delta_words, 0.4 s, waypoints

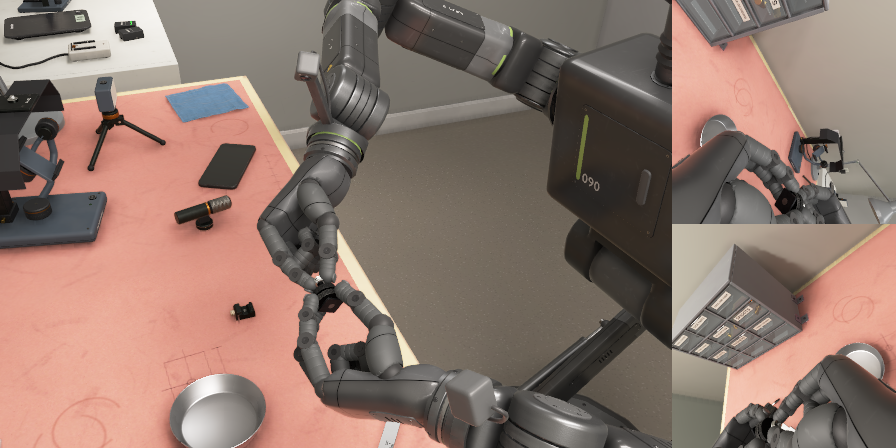R -18 397 467, 32 24 -91, -87 45 -19, 0, tips 15 37 124, 16 55 125, 6 45 62, -10 43 55, -22 42 50. L -6 403 434, -34 -22 92, 84 -51 19, 14, tips 15 -30 124, 24 -58 125, 6 -60 125, -10 -43 56, -22 -42 51. Camera 616, 0 58 81, 100 0 0

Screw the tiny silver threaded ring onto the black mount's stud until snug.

R near 2 tipaway 15 cw 11 tipright 43 open 1t502512496i501490497m500499501r500500500l500500500 L left 1 away 1 tipaway 0 close 14t503476492i497515494m500510495r499501500l500500500
